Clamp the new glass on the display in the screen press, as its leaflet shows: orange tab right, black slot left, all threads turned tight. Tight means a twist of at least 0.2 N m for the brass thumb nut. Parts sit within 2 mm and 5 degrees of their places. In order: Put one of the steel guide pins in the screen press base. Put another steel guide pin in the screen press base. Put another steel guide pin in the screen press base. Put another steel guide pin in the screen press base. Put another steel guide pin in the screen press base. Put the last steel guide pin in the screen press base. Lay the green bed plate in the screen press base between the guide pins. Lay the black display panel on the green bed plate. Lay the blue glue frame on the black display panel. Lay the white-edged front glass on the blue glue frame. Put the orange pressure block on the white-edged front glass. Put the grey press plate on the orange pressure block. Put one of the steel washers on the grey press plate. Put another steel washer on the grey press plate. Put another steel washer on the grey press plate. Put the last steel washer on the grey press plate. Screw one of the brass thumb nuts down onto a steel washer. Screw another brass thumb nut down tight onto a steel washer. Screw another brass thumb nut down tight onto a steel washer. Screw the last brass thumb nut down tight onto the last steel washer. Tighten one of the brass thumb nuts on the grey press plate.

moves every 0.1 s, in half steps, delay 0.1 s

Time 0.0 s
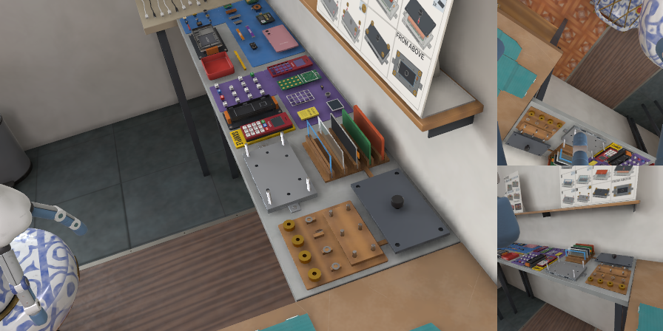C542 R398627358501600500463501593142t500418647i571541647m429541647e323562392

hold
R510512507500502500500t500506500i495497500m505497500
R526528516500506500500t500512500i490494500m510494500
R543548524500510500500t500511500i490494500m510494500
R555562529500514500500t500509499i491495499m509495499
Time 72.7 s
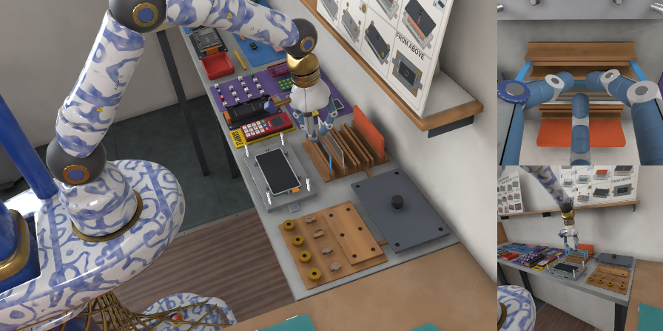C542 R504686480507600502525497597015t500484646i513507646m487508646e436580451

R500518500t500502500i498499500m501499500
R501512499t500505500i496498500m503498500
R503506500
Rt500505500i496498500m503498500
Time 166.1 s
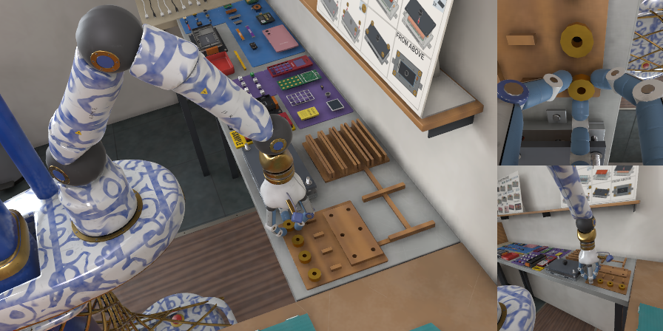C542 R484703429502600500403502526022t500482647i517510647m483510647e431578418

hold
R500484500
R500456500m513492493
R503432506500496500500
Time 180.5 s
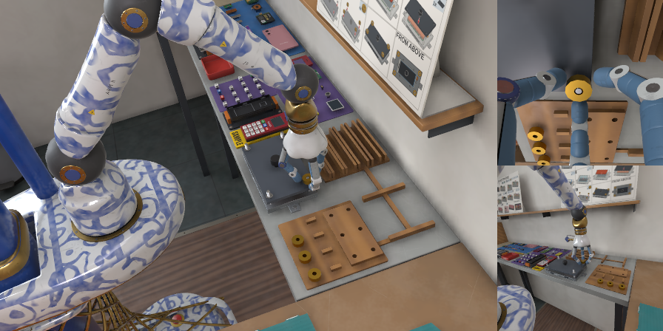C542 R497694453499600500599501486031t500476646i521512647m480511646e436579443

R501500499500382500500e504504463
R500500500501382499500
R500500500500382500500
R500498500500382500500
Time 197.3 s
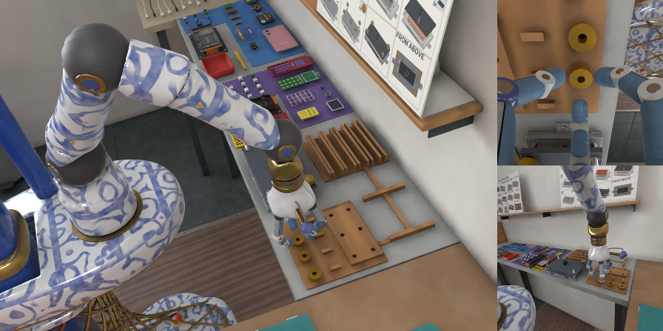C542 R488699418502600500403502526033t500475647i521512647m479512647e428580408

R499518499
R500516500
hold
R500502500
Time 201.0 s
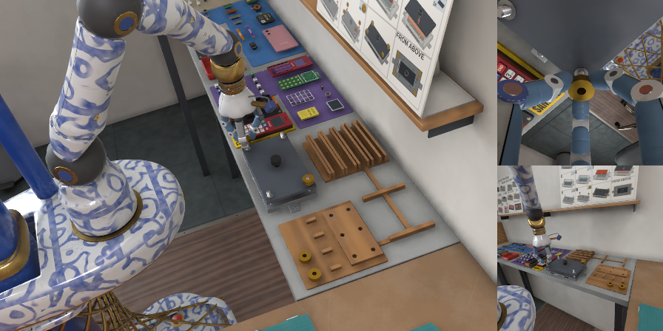C542 R462690490501600501413501450019t500484646i516509646m485509646e429574437

R500502500
R500506500
R500508500
R500510500
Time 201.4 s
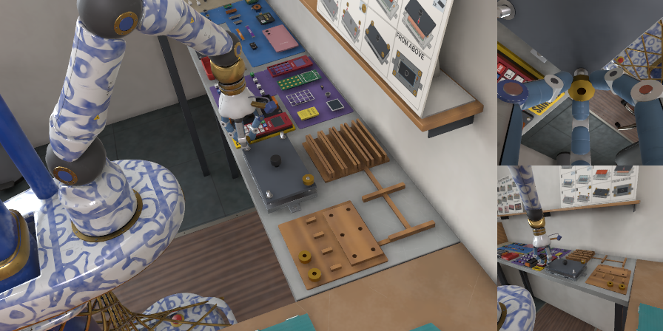C542 R462690489501600501413501450019t500484646i516509646m485509646e429574437

R500510500
R500510500
R500510500
R500510500
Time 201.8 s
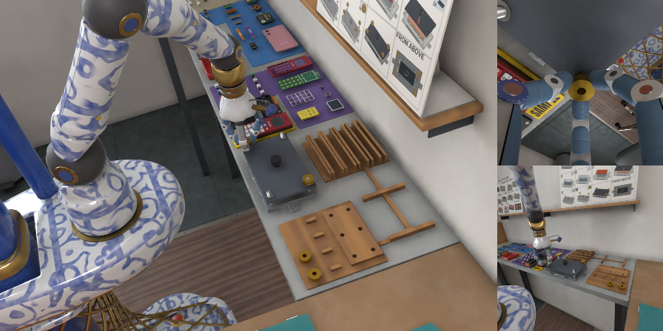C542 R462693490501600501413501450019t500484646i516509646m485509646e430575437

R501508499
R500500500
hold
hold
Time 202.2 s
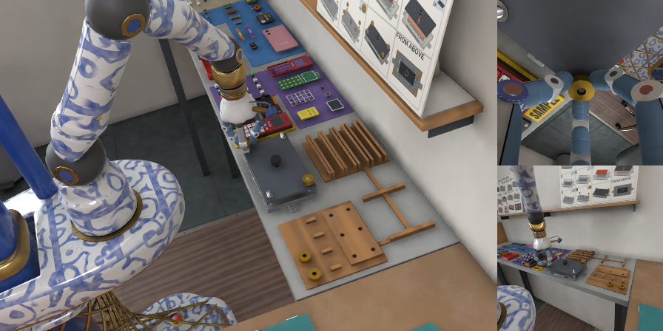C542 R462694490501600501413501450019t500484646i516509646m485509646e431575438

hold
R501500499
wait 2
R500500497500530500500
R500500497500578500500
R500500497500610500500
R500500497499620499500t500510495i484492491m515492492
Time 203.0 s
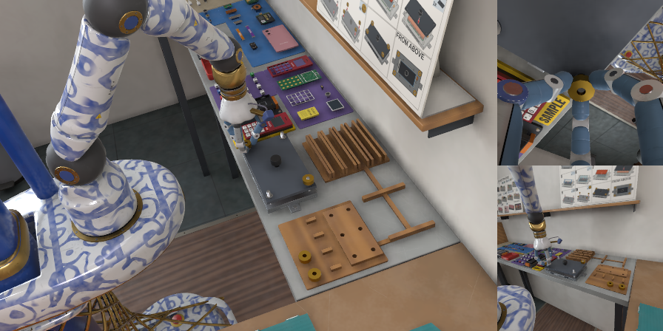C542 R462694490501600501404501473019t500484646i516509646m485510646e430575439

R500500497499620499500
R500500497499620499500
R500500497500618500500
R500500497500618500500
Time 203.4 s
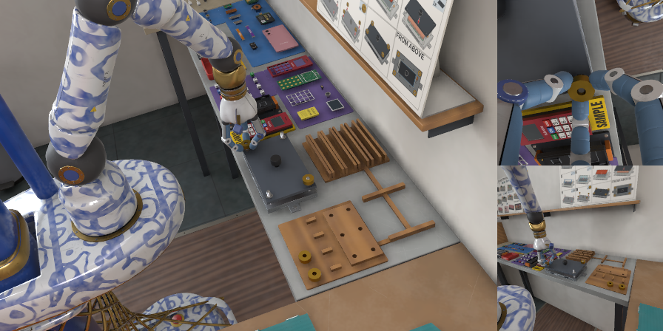C542 R462694489502600500418501558019t500484646i516509646m485509646e425572446

R500500497500620500500
R500500497500620500500
R500500500500620500500
R500500500500618500500
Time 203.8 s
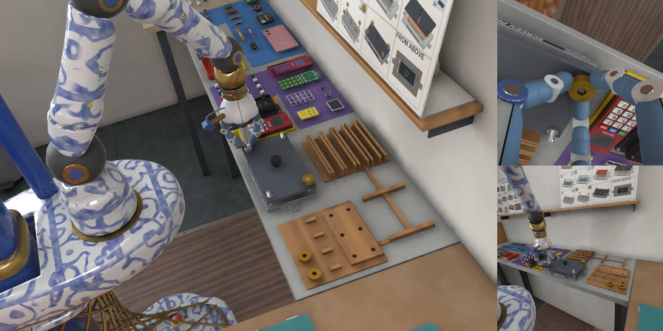C542 R462694489501600500492500600019t500484646i516510646m485510646e422571450

R500500500500618500500
R500500500499618501500
R501500499499618501500t500510496i483493492m513492493
R501500499499620499500
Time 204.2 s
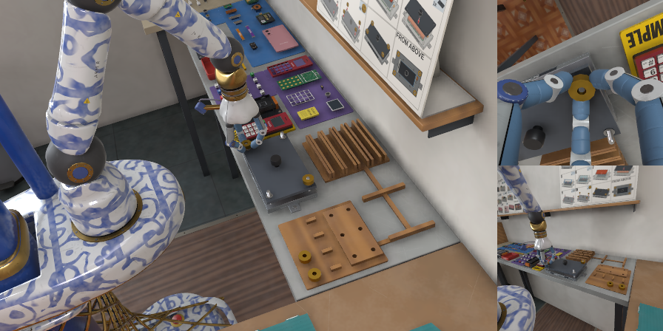C542 R461694489499600500571500570019t500483646i517509646m486509646e419571455

R503500500499620499500
R503500500500618500500
R503500500500618500500
R501500499499620499500
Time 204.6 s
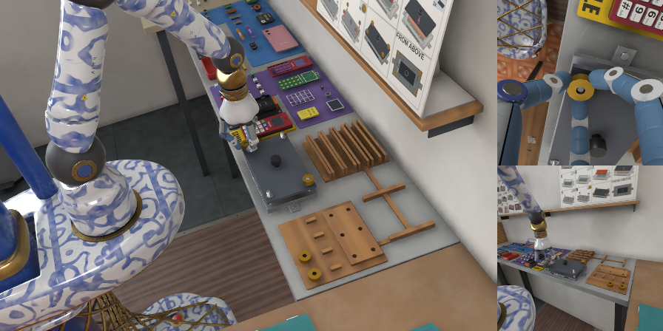C542 R461694489499600501600501491019t500482647i516508646m485508646e417571459

R503500500499620499500
R503500500499620499500
R504500498499618499500
R504500498499620499500
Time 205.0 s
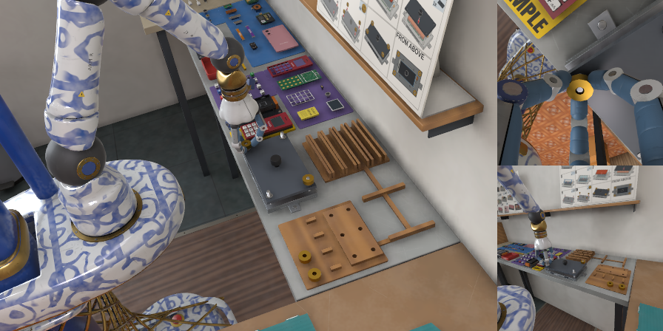C542 R461694489499600501556501417019t500482647i515508646m484508646e414571463

R503500497499618499500
R503500497499620499500
R503500497499620499500m516495492
R503500497499620499500i486494493m515495493
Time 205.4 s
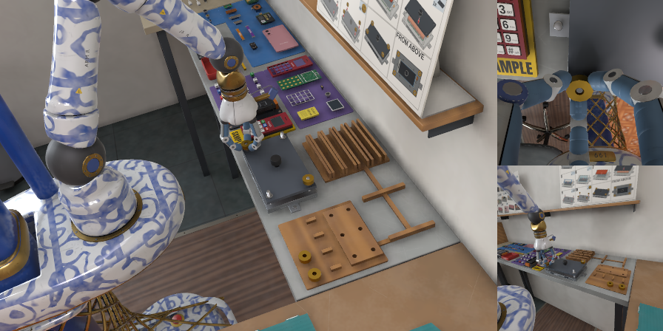C542 R461694489500600501472501404019t500482647i515509646m483508646e411571467

R503500497499588499500t500505498i494497497m508497497
Rt500499500i500499500m500499500
R503500497500476500500t500498500i501500500m499500500
R503500497500420500500t500498500i501500500
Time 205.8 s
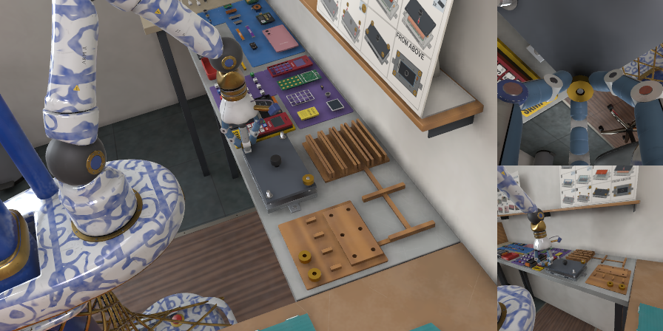C542 R461694489501600501422501437021t500482647i515510646m482508647e408572471

R501500499500390500500t500498500i502501500m500501500
R500500500500380500500t500497500i503501500m499502499
R500500500501380501500t500497500m498502499
R500500500501380501500t500497500i502501500m498502499
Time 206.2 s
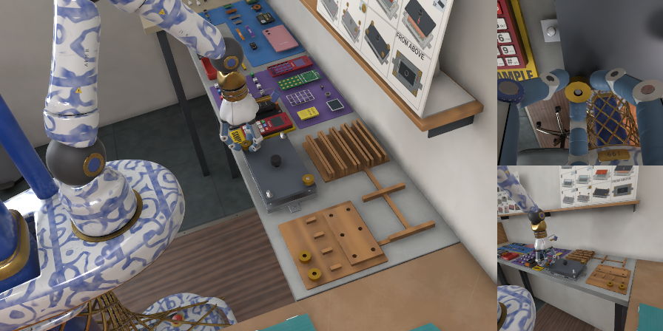C542 R462694489501600501480501402026t500479647i517511646m480509647e411571467

R499500499501380501500i502501500m499501500
R499500499501380501500m500501500
R500500500501382501500i502501500
R500500500500382500500m501501500
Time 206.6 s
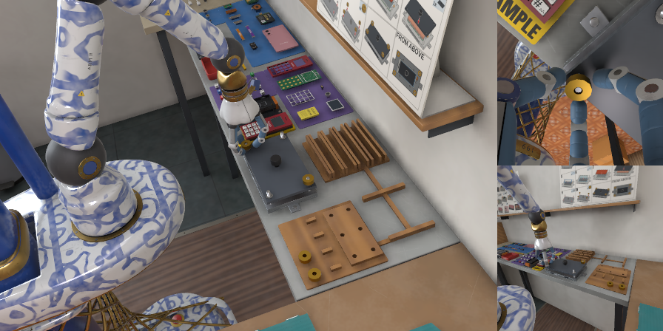C542 R461694489499600501563501423031t500476647i519512646m479511646e414571463

R500500500500382500500
R500500500501380501500
R500500500501382501500
R500500500500382500500
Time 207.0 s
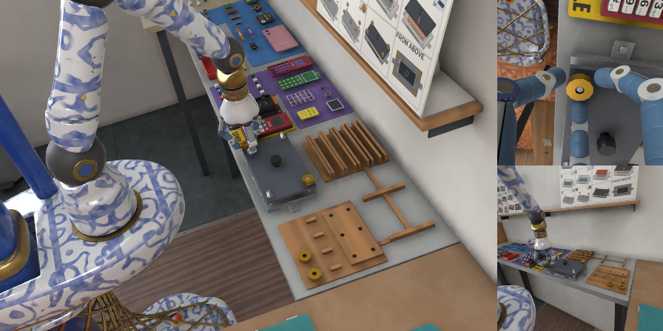C542 R461694489499600500600501499032t500476647i521512646m479512646e417571459

R500500500500382500500
R500500500501382501500
R500498500501382501500
R500498500500382500500
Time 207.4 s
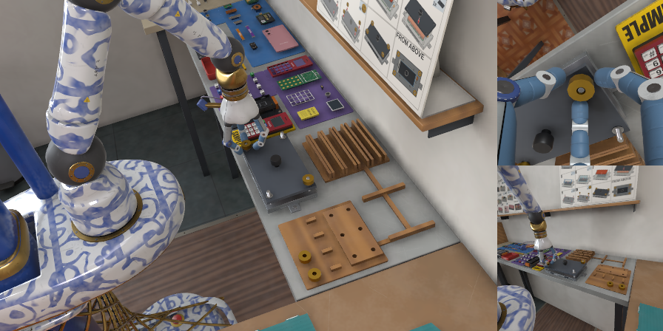C542 R462694489500600500565501576032t500476647i521512646m479512646e420571455

R500500500500382500500
R500500500500382500500
R499500499500382500500
R499500499500382500500
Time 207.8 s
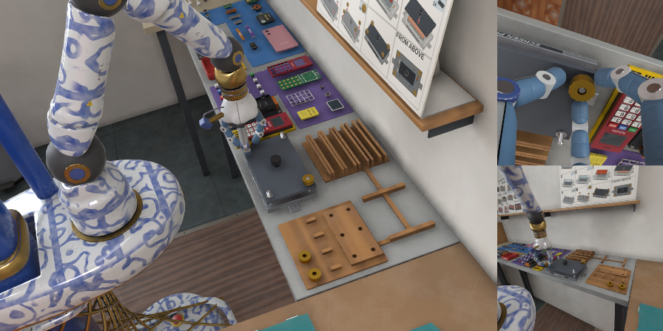C542 R462694489501600499483501599032t500476647i521512646m479512646e422571451

R500500500500382500500e520506470
R500500500500382500500
R500500500501382501500
R499500501500380503500t500501499
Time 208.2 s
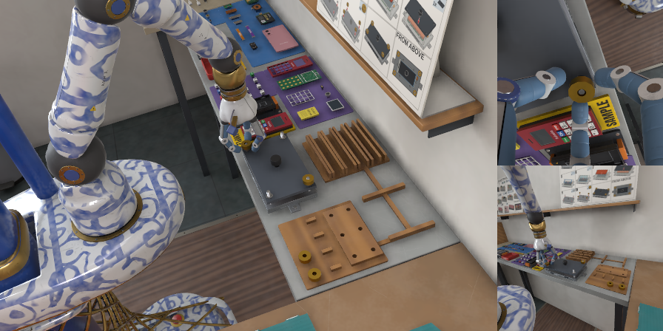C542 R462694489502600500414502551032t500476647i521512646m479512646e426572445

R501500501500380500500t500506499i496497500m505498500
R501500501500382500500t500505500m508496500
R500500500500412500500t500504500m504498500
R500500500501460501500t500504500i496498500m499500500
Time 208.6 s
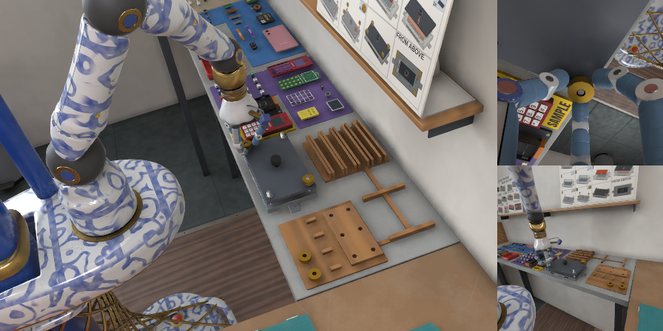C542 R462694489502600500406502466025t500480646i518510646m483510647e431575439

R499500499501490501500t500505500i496498500
R499500499500500500500t500501500i499499500m503499499
Rt500504497i494496496m510495496
R499500499500532500500t500509495i489493493m515492493
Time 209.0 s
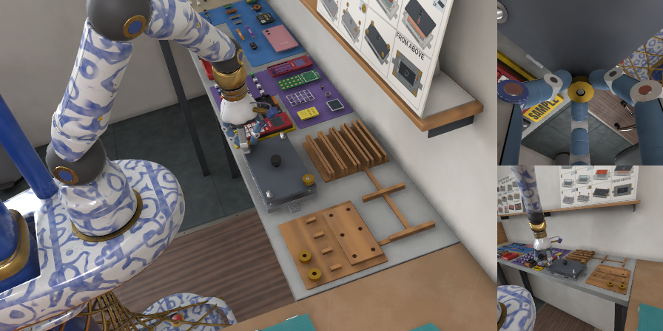C542 R462694489501600501414501449022t500482647i516509647m482510647e432576437

R501500499500578500500t500510495i488494493
R501498499499608499500t500511495i488495494
R501498499499618499500t500511495i486494493m515491492
R500498497500620500500
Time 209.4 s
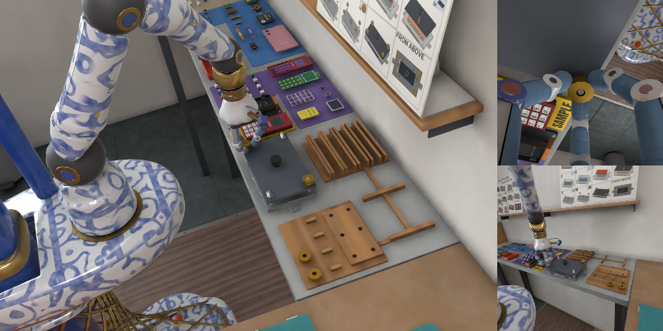C542 R462694489501600500400501495020t500483646i516508646m484509646e429574441

R499498499500620500500
R500498500499618499500
R500500500499620499500
R501498499500618500500
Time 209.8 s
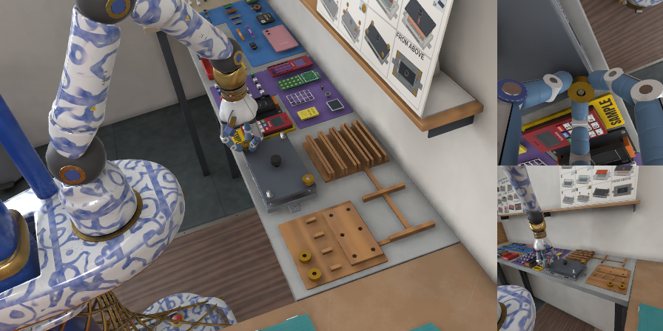C542 R462694489501600500432501574019t500483646i516508646m484509646e425572447

R501498499500618500500
R501500499500620500500m513490492
R501500499500618500500
R501498499500618500500
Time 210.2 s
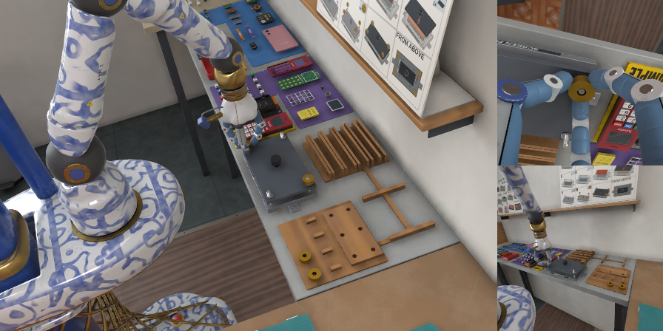C542 R461694489500600500514500599019t500483646i516508646m485509646e422571452

R501498499500618500500
R501500499500620500500i484494492m512491493
R503500500499620501500
R503498500499620501500
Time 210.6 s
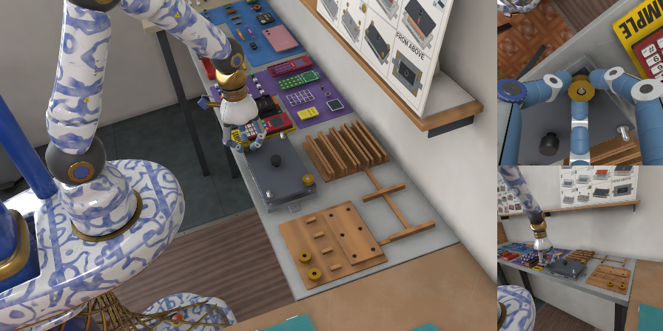C542 R461695489499600501590500544019t500483646i516508646m485508646e419571457

R501498499499618499500
R501498499499618499500
R501498499499620499500
R503498497500620500500
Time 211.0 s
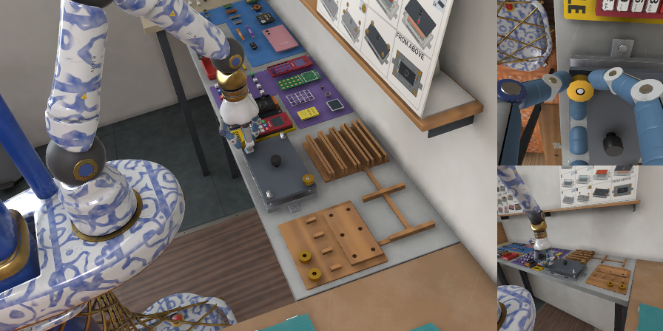C542 R461695489499600501595501469019t500482646i516508646m484507646e416571460

R503498497500618500500
R503498497497620500500
R503498497497620500500t500513494i486495493m513494494
R501498499499620499500
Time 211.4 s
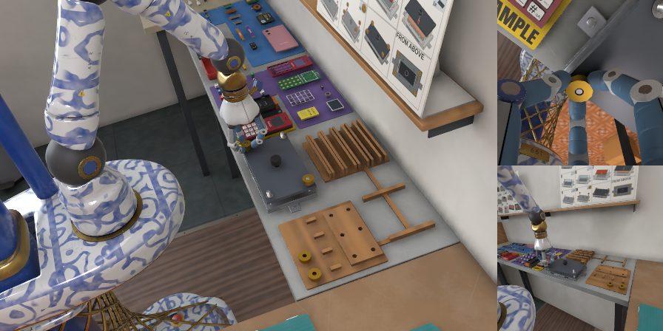C542 R461695489499600502537502407019t500481646i515508646m483506646e414571464

R501498496499618499500i488494494m515495493
R501498496499620499500
R501498496499620499500t500512495i489493494
R501498496499588499500t500506498i495497497m507497497
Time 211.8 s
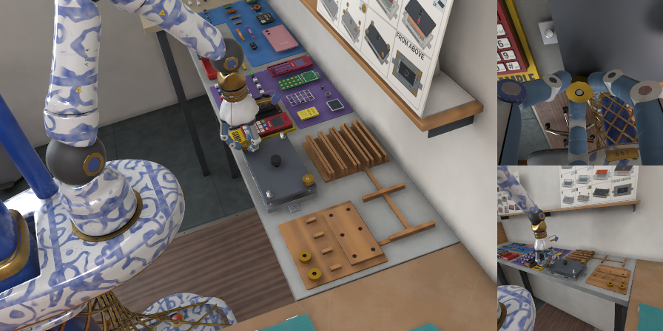C542 R461695489500600502452502412019t500482646i514509646m483507646e410572469

R501498496497538500500t500499500i499500500m500499500
R501498499499476501500i501501500m499499500
R501500499500420500500t500498500i501501500m499500500
R501500499500390500500t500498499i502501499m499501499
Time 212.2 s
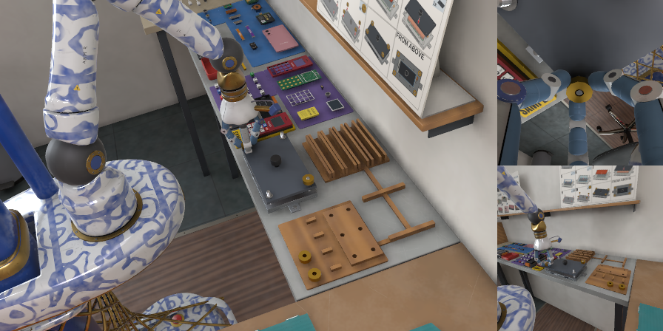C542 R462694489500600501427501431023t500481647i515510646m480507647e409572471

R499500499501382501500t500496500i503501500m499503499
R499500499501378501500
R499500499501380501500i502501500
R499500501501380501500i502501500m500502500
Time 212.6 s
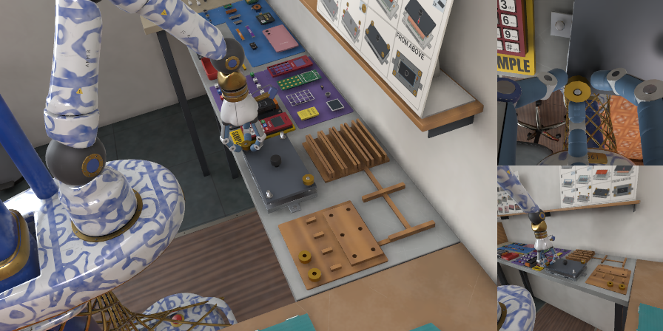C542 R462695489500600501502501400028t500477646i517511646m479509646e412571466

R500500500501380501500i502501500m501502500
R500500500501380501500i502501501m501502500
R500500500501382501500t500499500i502500501
R500500500501382499500m500501500
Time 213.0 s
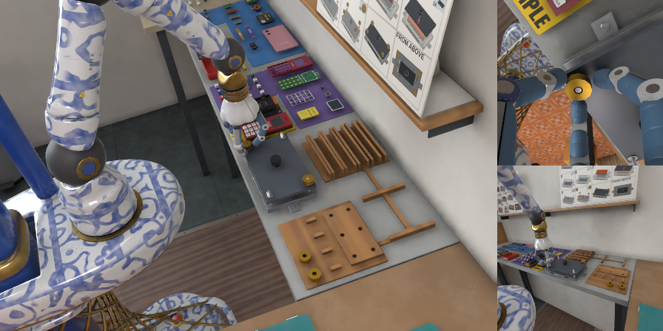C542 R461695489499600501579501438030t500477646i519512646m479511646e415571462

R500500500501382499500
R500500500500382500500
R500500500501382501500
R500500500501382501500
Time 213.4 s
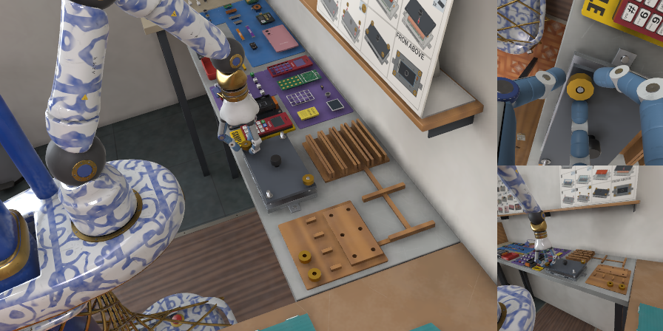C542 R461695489500600500598500520032t500476646i521512647m479512646e418571458

R500500500500382500500
R500500500500380500500
R500498500500382500500
R499498499500382500500
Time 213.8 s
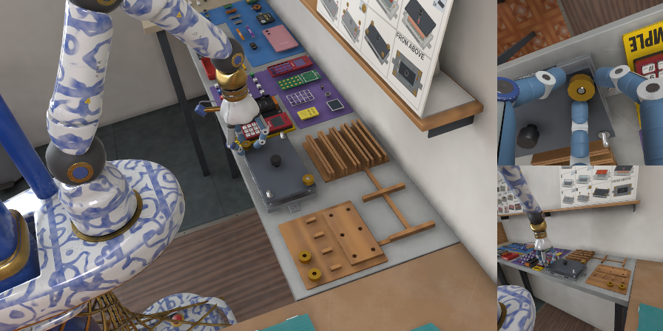C542 R462695489500600500547500588032t500476646i521512647m479512646e421571454

R499500499500382500500
R500500500500380500500
R500500500500382500500
R500500500500382500500
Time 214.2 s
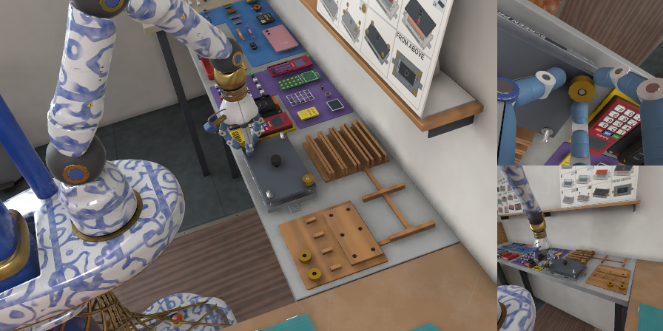C542 R462694489501600500462501593032t500476646i521512647m479512646e423572450

R500500500500382500500
R500500500500382500500
R500500500500382500500i499500500e524512465
R500500500500382500500t500505500i496498500m504498500
